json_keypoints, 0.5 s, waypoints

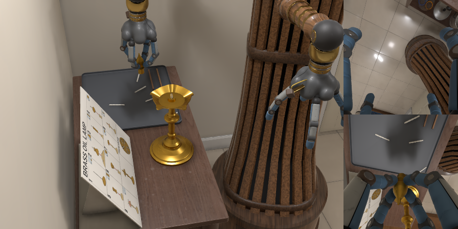R 242 -586 253, 0 -1 -100, 24 97 -1, 24, tips 0 -22 177, 21 0 176, 0 22 176, -23 0 177. L 533 -13 289, 0 0 -100, 0 -100 0, 195, tips 0 110 179, 110 0 179, 0 -110 179, -110 0 179. Base. Camera 1589 -261 1134, -76 -12 -63, -15 99 0
{"right": {"points": [241.8, -585.2, 372.9, 236.7, -607.7, 253.1, 247.5, -564.8, 252.8], "thumb": [0.0, -22.3, 176.6], "index": [21.1, 0.1, 176.4], "middle": [-0.1, 21.6, 176.2], "ring": [-22.6, -0.3, 176.6]}, "left": {"points": [533.1, -13.0, 409.3, 532.8, -120.4, 289.0, 532.9, 95.0, 289.6], "thumb": [0.0, 109.7, 178.9], "index": [109.8, 0.0, 178.8], "middle": [0.0, -109.8, 178.8], "ring": [-109.8, 0.0, 178.8]}, "base": [0.0, 0.0, 0.000]}

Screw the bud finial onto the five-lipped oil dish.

{"right": {"points": [315.8, -522.9, 431.8, 322.8, -535.0, 311.7, 307.6, -509.9, 311.9], "thumb": [0.0, -1.3, 163.6], "index": [-8.0, -1.7, 157.4], "middle": [-0.2, -7.8, 157.7], "ring": [8.2, 0.5, 155.8]}, "left": {"points": [533.2, -13.0, 409.4, 533.0, -120.5, 289.2, 533.1, 94.9, 289.6]}}
